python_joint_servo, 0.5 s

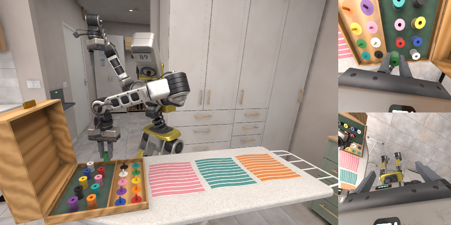R joints 163 25 -118 82 -28 109 -129, 316 -129 1338, 0 0 -100, 0 -100 0, 110. L joints 114 39 -121 101 106 -71 91, 452 182 967, 0 -1 -100, 59 -81 1, 24. Torso joints 418. Base. Camera 708 748 1310, -72 -64 -26, -67 74 2
right.servo_j([2.840, 0.429, -2.062, 1.426, -0.496, 1.910, -2.250])
right.gripper.move(0.110)
left.servo_j([1.990, 0.681, -2.117, 1.763, 1.852, -1.246, 1.580])
left.gripper.move(0.024)
torso.move(0.418)
base.move(0.000, 0.000, 0.000)

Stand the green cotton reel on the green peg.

left.servo_j([2.017, 0.796, -2.129, 1.870, 1.816, -1.271, 1.238])
left.gripper.move(0.020)
